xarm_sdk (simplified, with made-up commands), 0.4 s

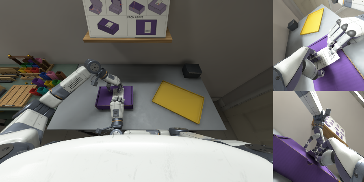R 395 129 891, 85 2 -52, 52 9 85, 0, tips 15 40 123, 21 51 125, 4 50 125, -12 46 120, -28 49 109. L 471 154 885, -10 13 -99, -10 99 14, 39, tips 15 -19 125, 21 -73 125, 4 -72 124, -12 -74 121, -28 -77 109. Base. Head 0 57. Camera 118 -1 1427, 54 0 -84, 0 -100 0
right.set_servo_cartesian([395.4, 129.2, 890.8, 121.6, 3.8, 93.8])
right.set_gripper_position(0)
right.move_thumb(15.0, 40.4, 123.3)
right.move_index(20.9, 51.2, 124.9)
right.move_middle(3.7, 50.5, 124.7)
right.move_ring(-12.1, 46.2, 119.9)
right.move_little(-27.6, 49.4, 108.8)
left.set_servo_cartesian([470.6, 154.3, 884.5, 172.0, -4.7, -173.6])
left.set_gripper_position(342)
left.move_thumb(14.7, -18.8, 124.6)
left.move_index(20.7, -72.9, 124.7)
left.move_middle(3.7, -72.0, 123.7)
left.move_ring(-12.4, -74.4, 121.3)
left.move_little(-27.8, -76.6, 108.9)
base.move(0.0, 0.0, 0.0)
head.move(-0.1, 57.3)

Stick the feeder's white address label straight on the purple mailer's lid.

right.set_servo_cartesian([396.1, 129.3, 890.7, 121.7, 3.8, 93.8])
right.move_thumb(14.2, 55.6, 117.3)
right.move_index(20.0, 41.3, 120.7)
right.move_middle(4.7, 44.5, 121.5)
right.move_ring(-11.7, 44.5, 119.0)
right.move_little(-27.6, 50.1, 108.7)
left.set_servo_cartesian([455.9, 156.1, 897.5, 171.6, -5.0, -173.5])
left.set_gripper_position(363)
left.move_thumb(14.9, -18.8, 124.7)
left.move_index(20.7, -74.9, 125.7)
left.move_middle(4.7, -75.9, 126.1)
left.move_ring(-12.3, -74.0, 121.3)
base.move(0.0, 0.1, 0.0)
